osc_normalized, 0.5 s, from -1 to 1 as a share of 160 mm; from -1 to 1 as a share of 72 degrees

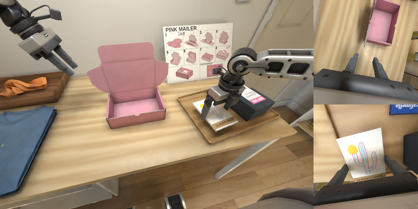R 375 -316 866, 0 0 -100, 16 -99 0, 104. L 567 197 1013, 0 -37 -93, -100 0 0, 43. Base. Head -13 46. Camera 119 -18 1228, 68 -15 -72, -22 -98 0

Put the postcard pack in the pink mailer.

[0.189, 0.286, 0.371, 0.002, 0.003, -0.416, -0.74, 0.000, 0.000, 0.000, 0.000, 0.000, 0.000, 0.22, 0.000, 0.000, 0.000, 0.000, 0.000]
